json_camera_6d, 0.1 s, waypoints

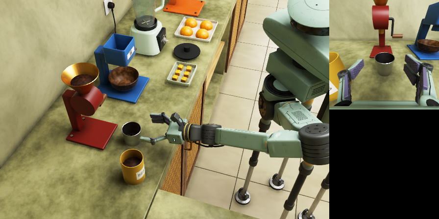R -62 71 1296, -91 -6 40, 33 -68 66, 100. Camera 1076, -2 -70 -72
{"arm": {"position": [-0.062, 0.071, 1.296], "rotation": [-0.231, -0.732, -0.641, 0.332, -0.679, 0.655], "gripper": 0.100}}

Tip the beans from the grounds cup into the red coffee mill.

{"arm": {"position": [-0.061, 0.070, 1.295], "rotation": [-0.229, -0.737, -0.636, 0.339, -0.673, 0.657], "gripper": 0.100}}
